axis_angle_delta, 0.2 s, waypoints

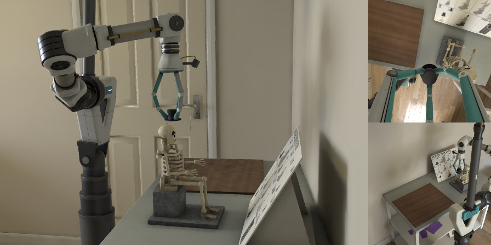R 482 -316 299, 1 0 -100, -22 -98 0, 27, tips 0 -21 199, 17 10 199, -18 10 199. Camera 897 -1583 485, -28 95 -16, 96 28 -3

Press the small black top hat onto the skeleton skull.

position: 1.5 -10.7 4.1; rotation: -0.02 0.13 0.99 2.9; gripper: 1.2; thumb: 0.0 1.1 -0.3; index: -1.3 -0.9 -0.5; middle: 1.3 -0.7 -0.4
